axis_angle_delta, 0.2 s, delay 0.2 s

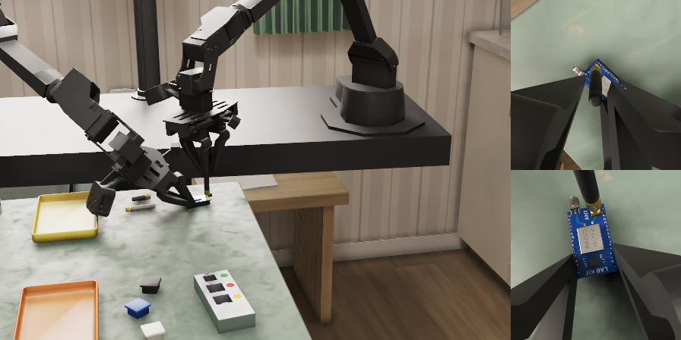R 379 65 811, -22 62 -75, 93 37 2, 24. L 372 103 865, 1 2 -100, 75 -66 -1, 16. Camera 1590 52 1331, -93 10 -36, 11 99 -1

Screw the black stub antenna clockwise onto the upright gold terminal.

right gripper: 2.0
left position: 0.0 0.0 0.0; rotation: -0.01 -0.01 1.00 47.7; gripper: 1.6
